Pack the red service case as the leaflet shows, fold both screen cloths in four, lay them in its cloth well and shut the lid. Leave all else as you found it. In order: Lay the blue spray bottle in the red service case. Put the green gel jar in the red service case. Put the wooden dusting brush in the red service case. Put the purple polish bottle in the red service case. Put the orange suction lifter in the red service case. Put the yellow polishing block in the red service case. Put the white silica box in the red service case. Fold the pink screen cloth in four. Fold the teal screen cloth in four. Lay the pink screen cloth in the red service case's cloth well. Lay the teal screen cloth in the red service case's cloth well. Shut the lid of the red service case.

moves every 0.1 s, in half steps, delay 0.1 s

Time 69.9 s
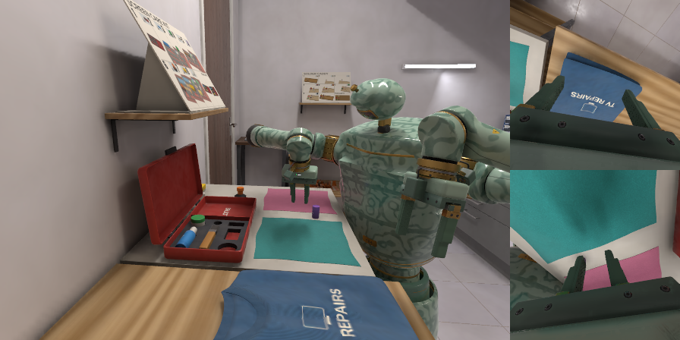C514 R540587484509598520405502532033e503536537 L577569376483598489510491401096e649541355

R555510532513506497500
R530520521507502497500
R514514511503500496500
R505504503
hold
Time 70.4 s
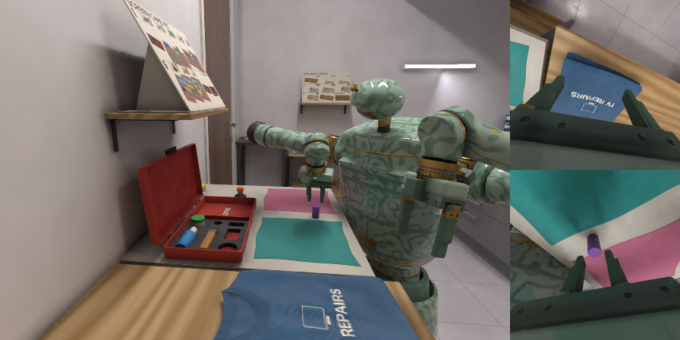C514 R555590492512594532407500537033e504535532 L577569376483598489510491401096e649541355

hold
R503510505500500500509
R506522511
R505530513
R507534514
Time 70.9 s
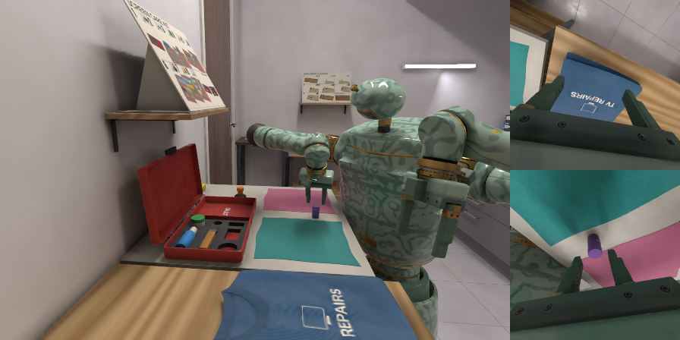C514 R556592493513594532407500537042e504537532 L577569376483598489510491401096e649541355

R507532514
R504524511
R503514507
hold
hold
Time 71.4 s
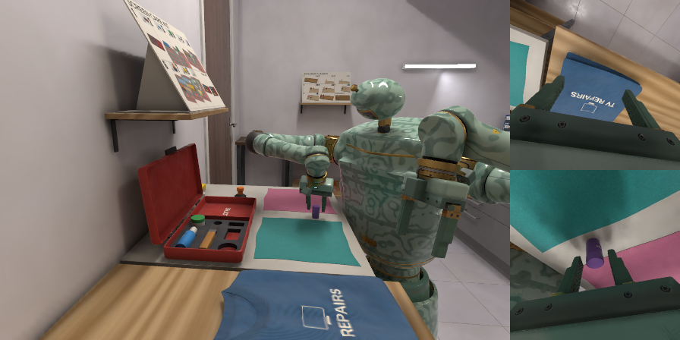C514 R557600496513594532407500537042e503543533 L577569376483598489510491401096e649541355

hold
R500498500500500500476
hold
hold
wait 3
R502478500500500500504
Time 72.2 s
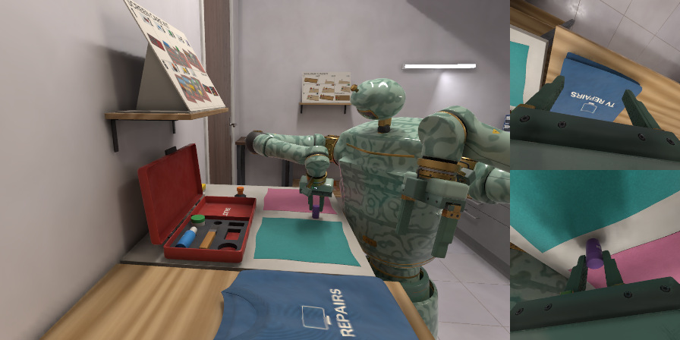C514 R557600496513594532407500537025e503543533 L577569376483598489510491401096e649541355

R498456500
R486442497
R469438491500498500500
R438456483500494500500
R407478474502490500500
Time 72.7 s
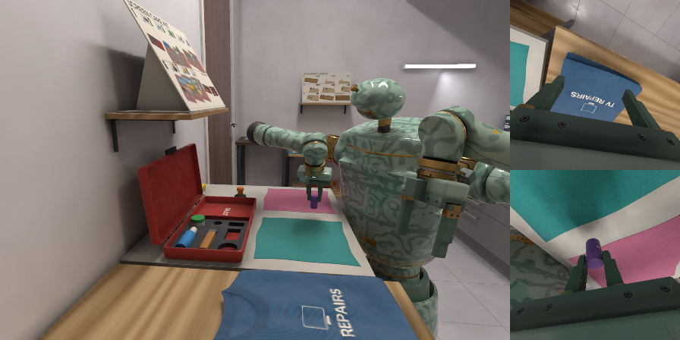C514 R554588495513594532407500536026e504534537 L577569376483598489510491401096e649541355

R390492471502490500500
R384496469500490502500
R380496469500490502500e503490496
R380496469502488502500e505478487
R380494467499488504500e503486474
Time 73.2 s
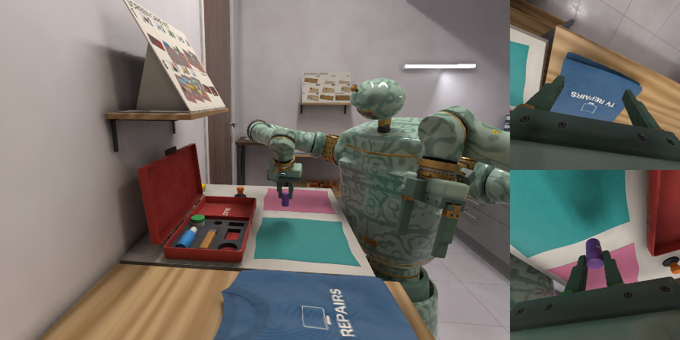C514 R524584487511594533404501528026e504532540 L577569376483598489510491401096e649541355

R380494467499488504500e501498467
R378496468500488502500e501502457
R380496469500490502500e501508447
R380496469502490502500e505510436
R388498470501488504500e507518428
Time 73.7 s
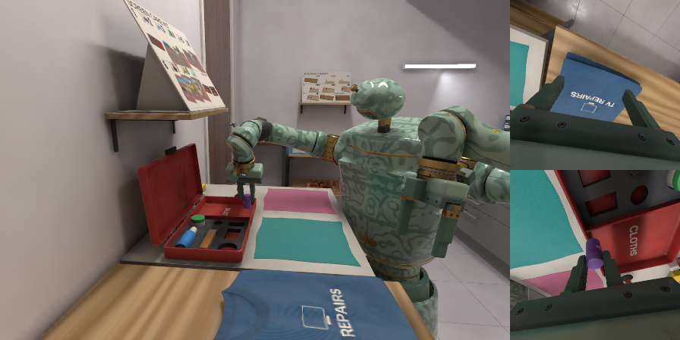C514 R491583478507594534402501518026e505531530 L577569376483598489510491401096e649541355

R411512475499490504500
R438530483500494502500
R467542491
R489542496
R498526500
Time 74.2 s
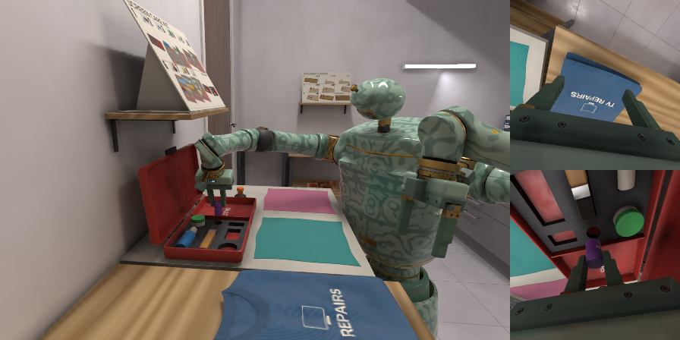C514 R470588473505594534401501512026e506539515 L577569376483598489510491401096e649541355

hold
hold
R502500500
hold
hold
R502508502
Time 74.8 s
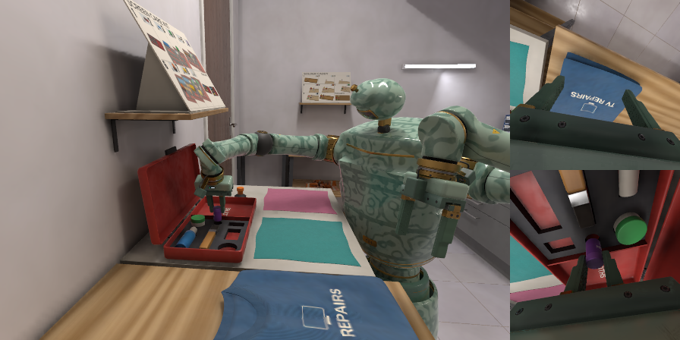C514 R470591472504594534401500511026e506542515 L577569376483598489510491401096e649541355

R501518504
R502522502
R502518500
R502516500
R500516502
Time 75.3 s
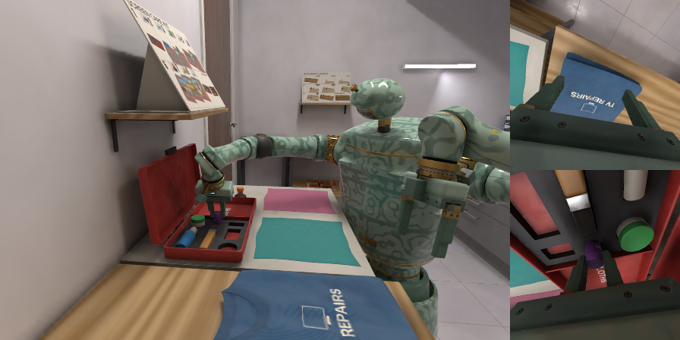C514 R470596473504594534401500511026e506545516 L577569376483598489510491401096e649541355

R500510500
R502502500
hold
hold
R500498500
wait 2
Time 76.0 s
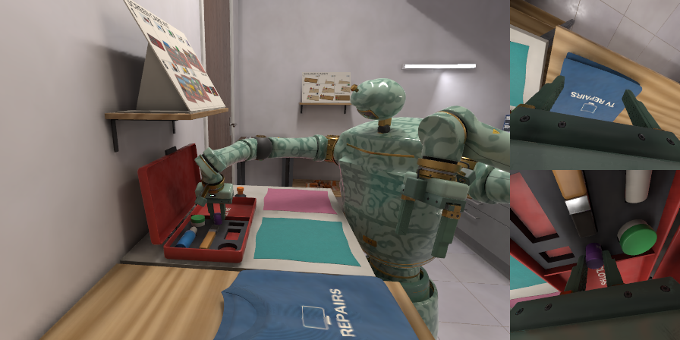C514 R470598473504594534401500511026e505546516 L577569376483598489510491401096e649541355

hold
R502500502500500500510
hold
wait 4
R500496500
R500484498
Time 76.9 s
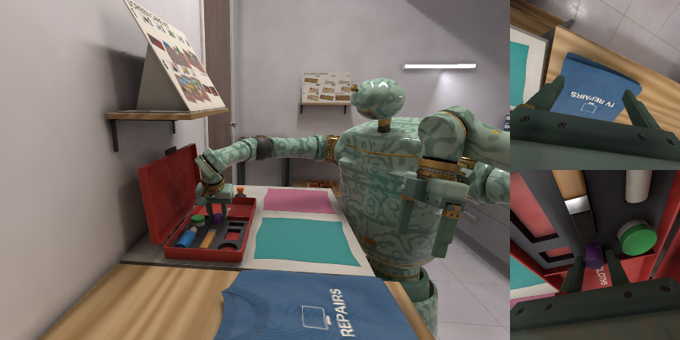C514 R470598473504594534401500511036e505546516 L577569376483598489510491401096e649541355

R501468496
R505456507498500502500
R507452524493502503500
R511466555489506504500
R517486583485508503500
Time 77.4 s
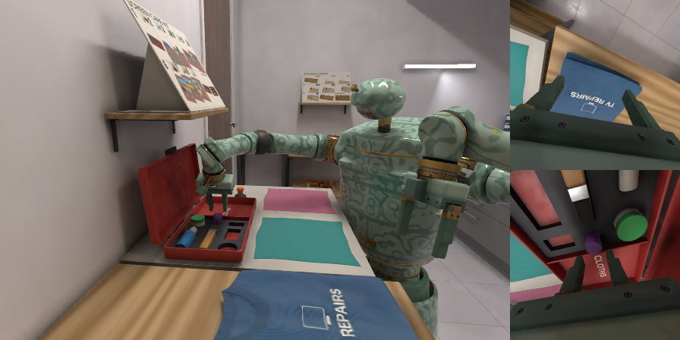C514 R470589475503595532401499512036e505540520 L577569376483598490510491401096e649541355

R520498600483508503500
R523500607481510502500
R524500609481510502500
R522500609481510502500
R522500611481510502500
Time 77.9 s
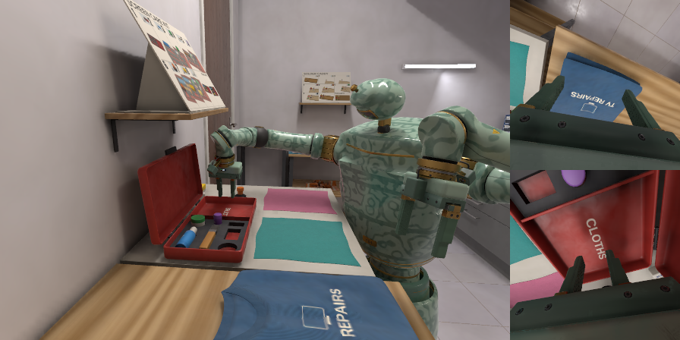C514 R475587501501599516402498520036e505542558 L577569376483598490510491401096e649541355

R524500611481510502500
R524498611481510504500
R522498609483510505500
R522500609483510503500
R521500606481510502500
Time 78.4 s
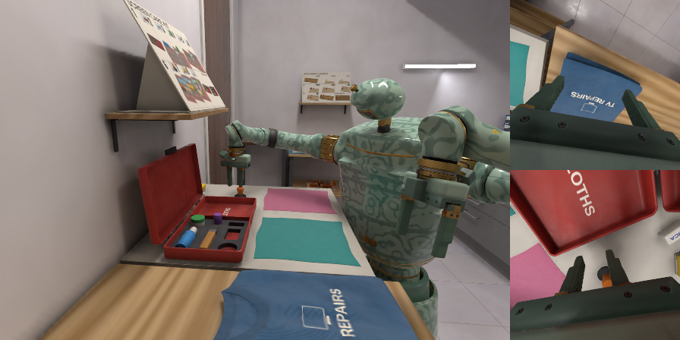C514 R480587528497600499404498528036e523547591 L577569376483598490510491401096e649541355

R518500592485508503500
R515500575487506501500
R509510545492504500500
R504522519
R501520504
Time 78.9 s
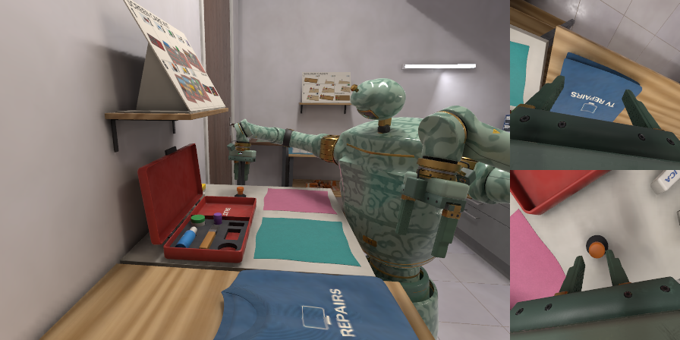C514 R485588554493598484407500536036e544549607 L577569376483598490510491401096e649541355

hold
hold
R496518497500502500510
R493538492
R495544493
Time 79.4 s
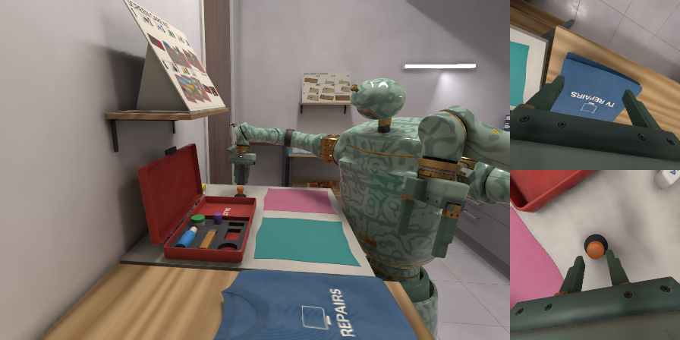C514 R484592554493598484407500537045e544549607 L577569376483598489510491401096e649541355

R497538493498500500500
R499522496
hold
hold
hold
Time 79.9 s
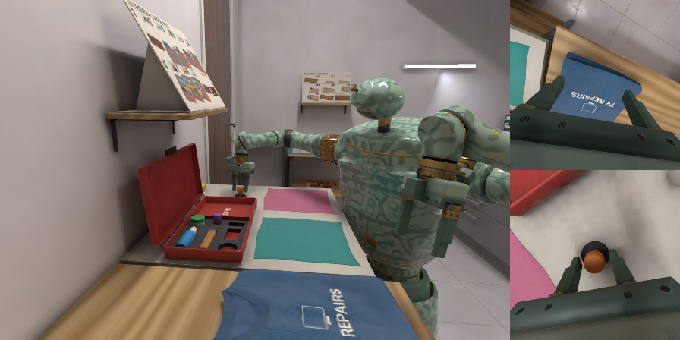C514 R483601552494598483407500537046e543550607 L577569376483598489510491401096e649541355

R502498500500500500478
hold
hold
hold
hold
hold
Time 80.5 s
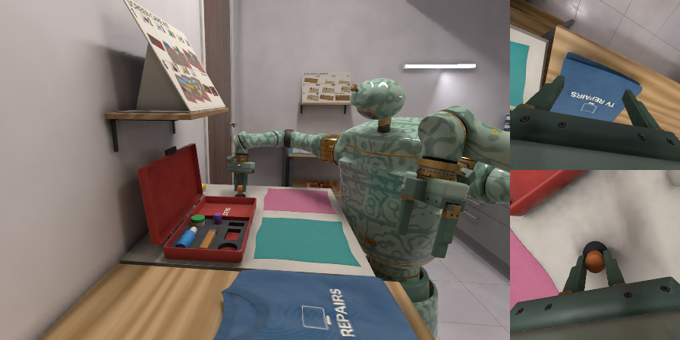C514 R483601552494598483407500537028e544550607 L577569376483598489510491401096e649541355

R500478500
R500454498
R499440485
R499440467502500500500
R497460434
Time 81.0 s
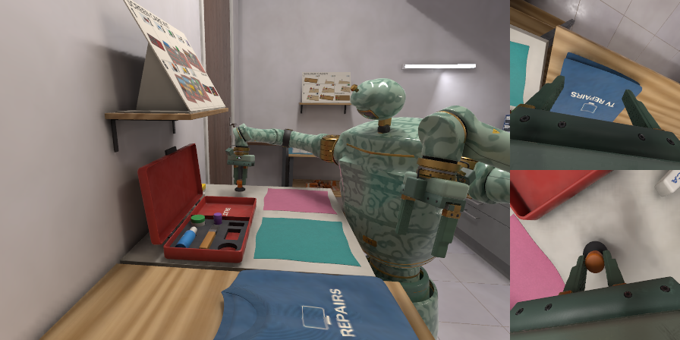C514 R483590550494598483407500537028e542549606 L577569376483598489510491401096e649541355

R498482403
R498494385e430490446
R497498379e428484436
R497498377e429486428
R497500377e433488419
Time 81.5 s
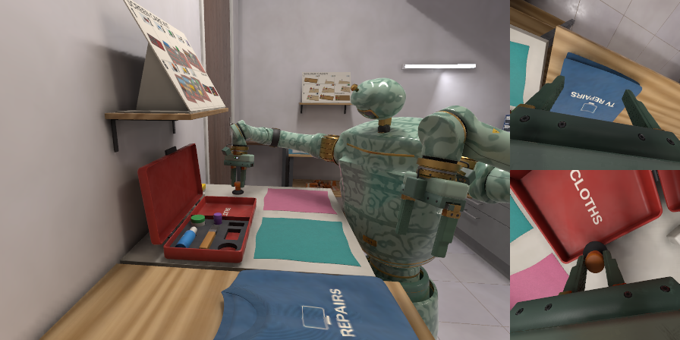C514 R483587521494599485407500537028e525547593 L577569376483598489510491401096e649541355

R497498377e439486412
R497498379e444490405
R497500377e450490396
R495500376e461490396
R497498377e469490387
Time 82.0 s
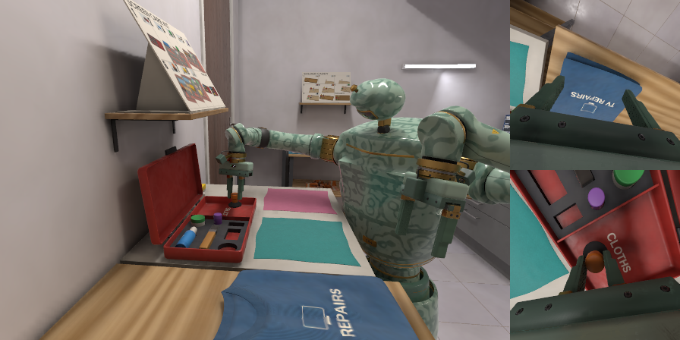C514 R482587487495599485407501537028e508543567 L577569376483598489510491401096e649541355

R498498375e478492383
R495500376
R495500376500500502500
R495500376
R496500381
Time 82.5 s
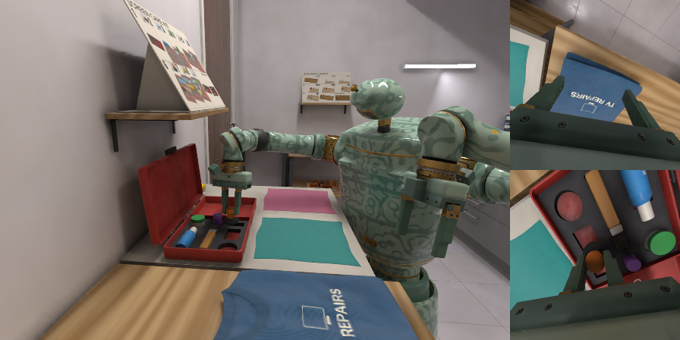C514 R481586452495599486407501537028e503541533 L577569376483598489510491401096e649541355

R497504397
R496510422
R497524454
R497536483
R496524497
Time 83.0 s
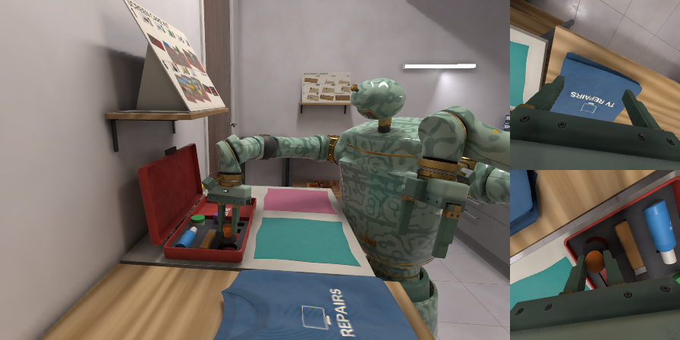C514 R481591430495599485407501537028e509544507 L577569376483598489510491401096e649541355

R498506502
hold
hold
hold
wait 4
R502508502
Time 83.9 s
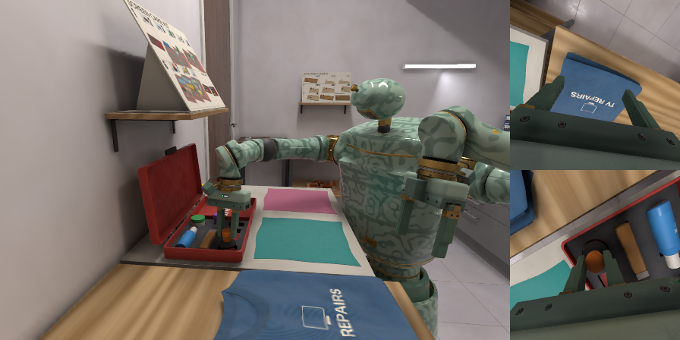C514 R481593430495599485407501537028e509546507 L577569376483598489510491401096e649541355

R502516502e499502504
R500518500
R502514500
R502516500
R500516502
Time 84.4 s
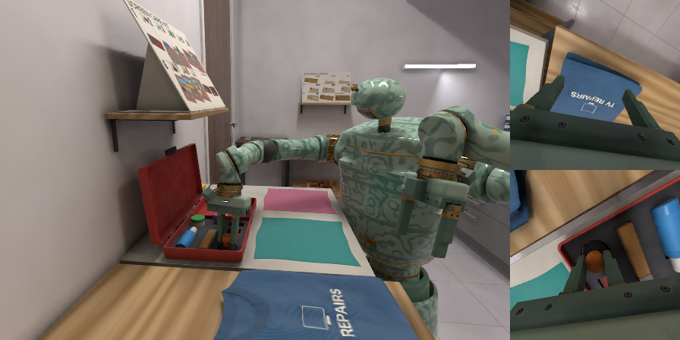C514 R481597430494599485407500537028e509547507 L577569376483598490510491401096e649541355

hold
R502502500
hold
hold
R500498500
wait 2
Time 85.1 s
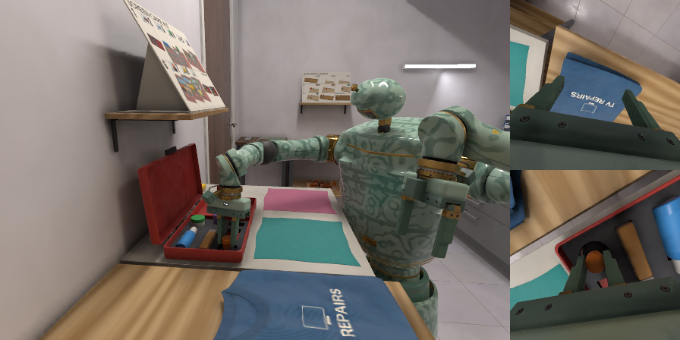C514 R480598431494599485407500537028e509548507 L577569376483598489510491401096e649541355

hold
R502500500500500500512
hold
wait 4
R500496502
R502482502
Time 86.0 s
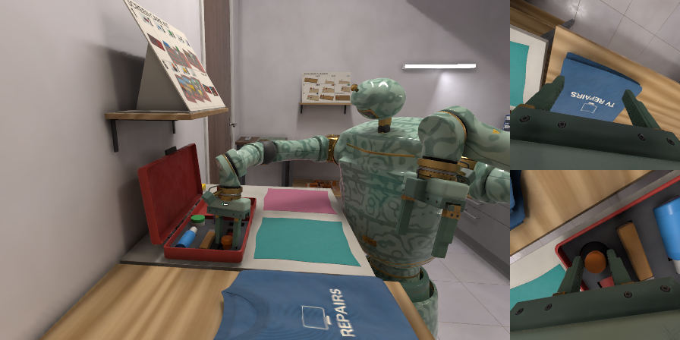C514 R480599430495599485407501537040e509548507 L577569376483598489510491401096e649541355

R503464505
R505454524500504502500
R504454548501512504500
R504468578501522504500
R504488605501530504500
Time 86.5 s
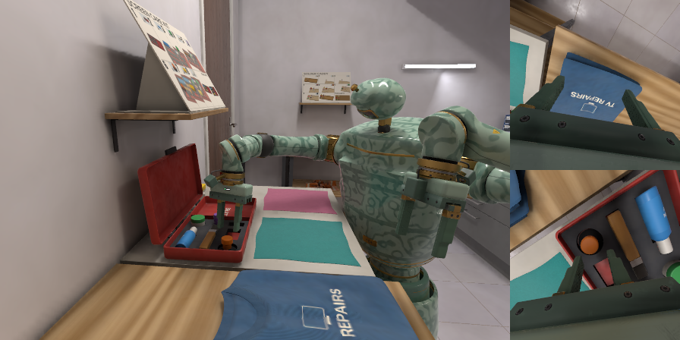C514 R481589438491599485410498543040e507543513 L577569376483598490510491401096e649541355

R501500623501534506500e483480619
R498502628501536506500
R493502629501536506500
R485502628501536506500
R478502626501536506500
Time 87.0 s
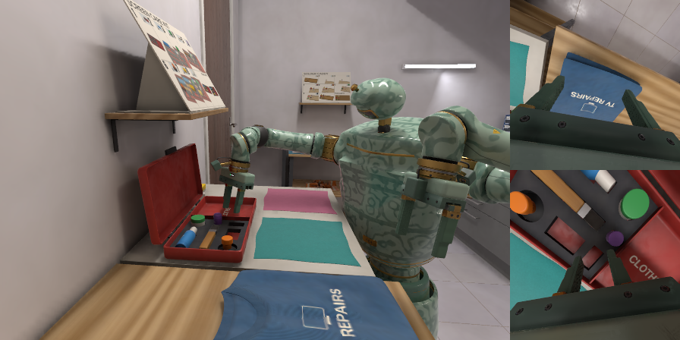C514 R480588468482598489426494567040e503539545 L577569376483598490510491401096e649541355

R474502625500536508500
R470502624498534508500
R468502624498534508500
R466502624498534510500
R464500621496532509500e550512584
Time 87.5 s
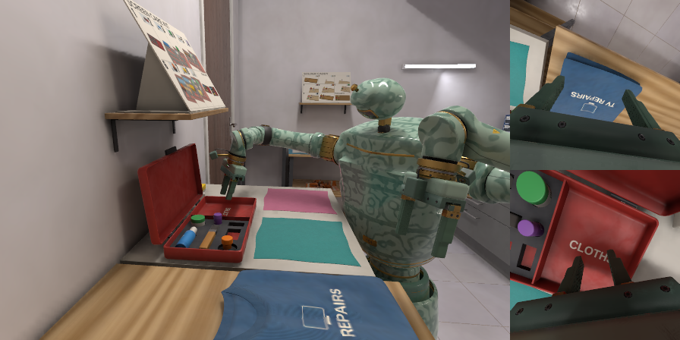C514 R472589505471596495455491589040e511541574 L577569376483598490510491401096e649541355

R460502620494532509500e552510574
R457500618496532509500e550516564
R451500616496530509500
R448502614494530511500
R442500610494530511500
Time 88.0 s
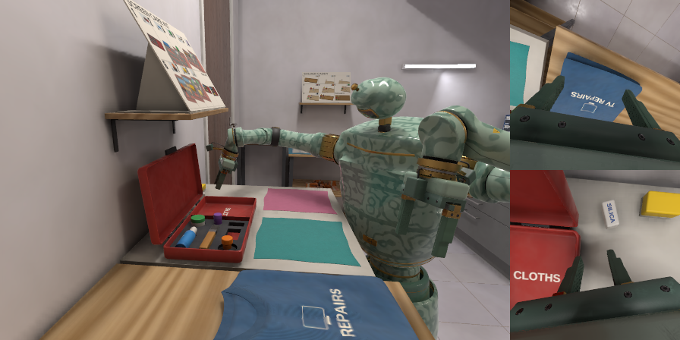C514 R459590538462592500484493599040e525546593 L577569376483598490510491401096e649541355

R441498608494528511500
R442500602494524511500
R449500589494522509500
R458508563496516507500
R471520533499508506500
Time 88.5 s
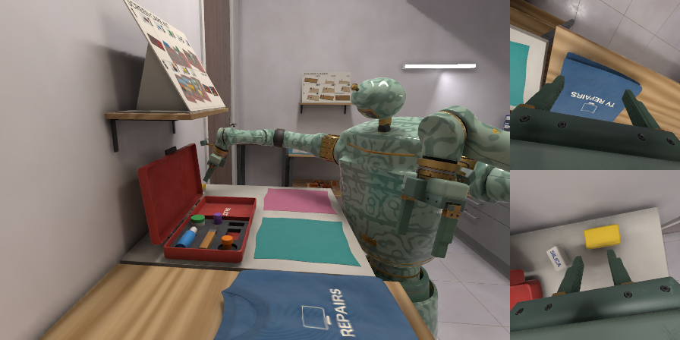C514 R444590566455589504509500600040e532548599 L577569376483598489510491401096e649541355

R483518513
R493506503
hold
hold
hold
hold
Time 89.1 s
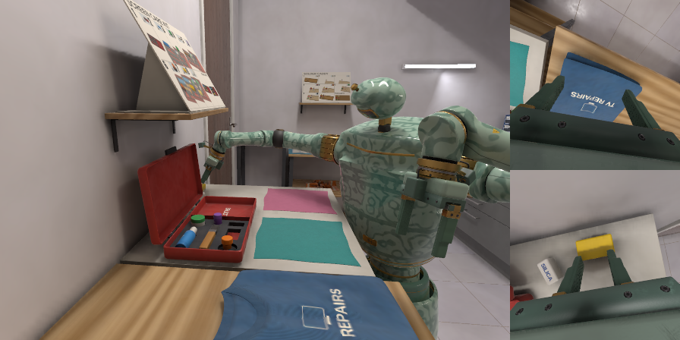C514 R440593569453588505511500599040e531549599 L577569376483598489510491401096e649541355

hold
R500498498
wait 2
R502498500500502500540
R502500500500502500540
R502500500500500500529
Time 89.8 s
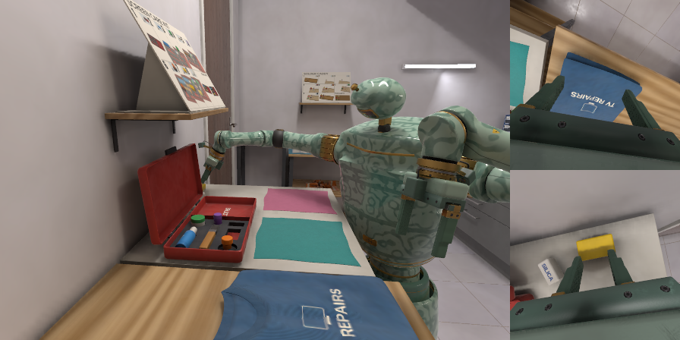C514 R440593568453588505511500599056e531549599 L577569376483598489510491401096e649541355

hold
R500498500
R500498500
hold
R496504501
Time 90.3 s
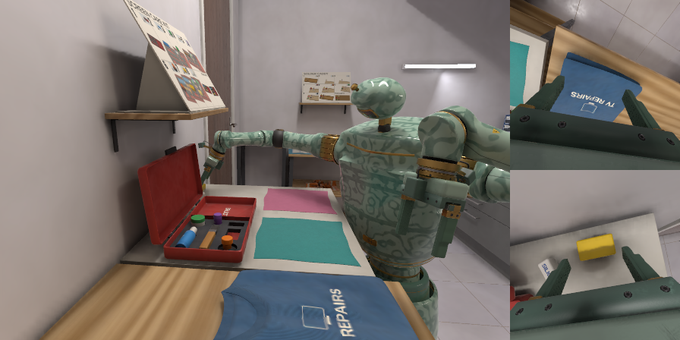C514 R440593568453588505511500599085e531549599 L577569376483598489510491401096e649541355

R489514504
R483524505
R478530506500502500500
R481530504
R487526501
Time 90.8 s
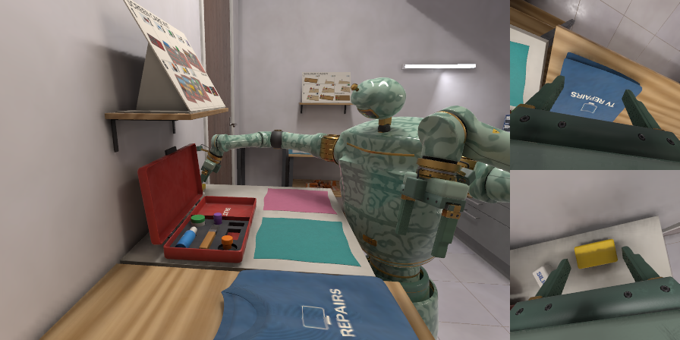C514 R437597569453588505512500599085e528549596 L577569376483598489510491401096e649541355

R494514501500500500500
hold
hold
R502498500500500500477
hold
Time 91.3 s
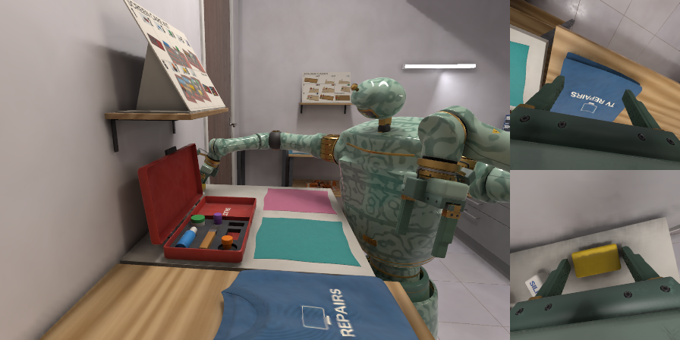C514 R435602569454588506512500599085e527550595 L577569376483598489510491401096e649541355

hold
hold
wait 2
R500478500
R500456498
R510440490
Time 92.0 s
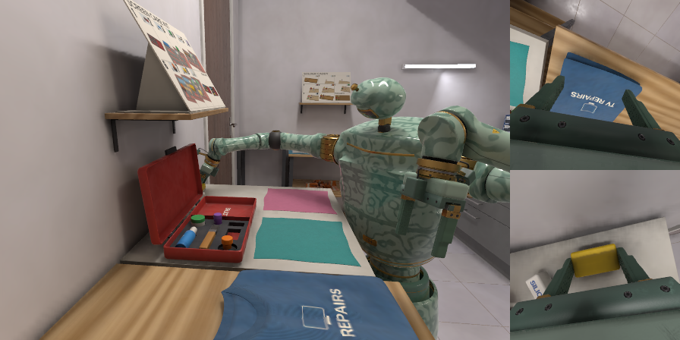C514 R435600569454588506512500599069e527550595 L577569376483598489510491401096e649541355

R519436475
R539456451
R556480426e505490507
R566492410500500500500
R570494402
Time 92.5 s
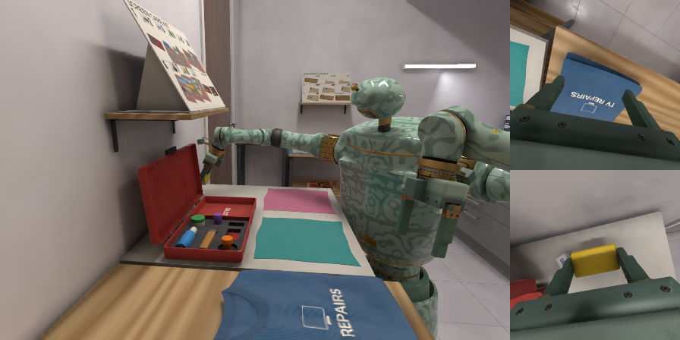C514 R443588559453588506512500599069e528547596 L577569376483598489510491401096e649541355

R570498400
R567498397
R561498392e463482462
R556498391500498500500e456474446
R552496388
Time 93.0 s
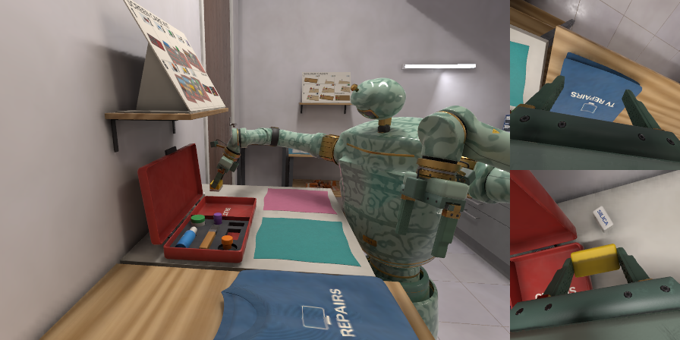C514 R461587531454588506512500599069e522545590 L577569376483598489510491401096e649541355

R552496388
R548496387
R544496387
R540496386
R536494385e472466390
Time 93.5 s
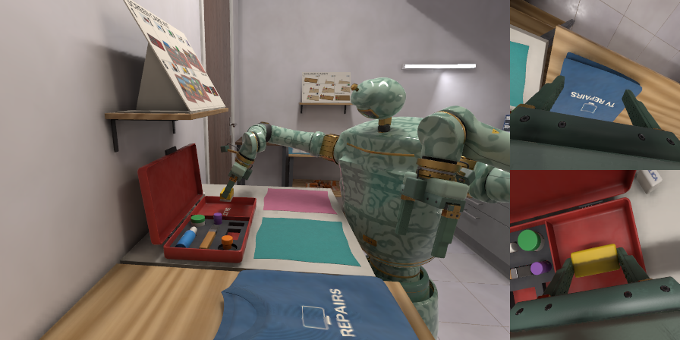C514 R473586502454588506512499599069e509537568 L577569376483598489510491401096e649541355

R531494384
R523494382
R514496384
R507498389
R502512413
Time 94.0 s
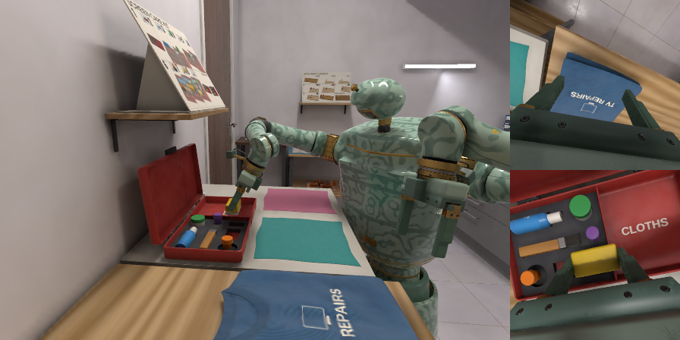C514 R482585466454589507512499599069e505531535 L577569376483598489510491401096e649541355

R501528439500498502500
R500538469
R500538490
R500524500
hold
